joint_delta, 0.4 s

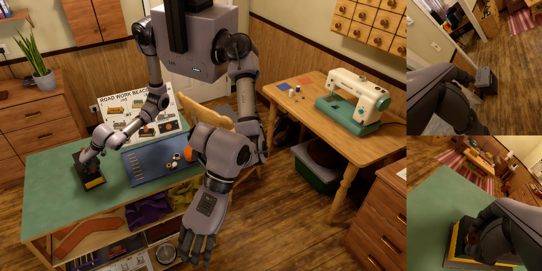R joints -5 1 91 -26 -60 49, 438 -345 95, 0 0 -100, 75 -66 0, 18, tips 14 30 124, 22 63 125, 5 62 124, -12 43 56, -28 40 51. L joints 41 28 99 29 -102 4, 592 425 470, 0 0 -100, -100 0 0, 96, tips 15 12 123, 26 -105 124, 5 -106 125, -16 -106 122, -40 -102 103. Torso joints 735. Base. Camera 840 642 1050, -61 -46 -65, -57 82 -5

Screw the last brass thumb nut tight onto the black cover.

R557461425379381750485t507537483i498480493m500484493r500500500l500499500 B500500500
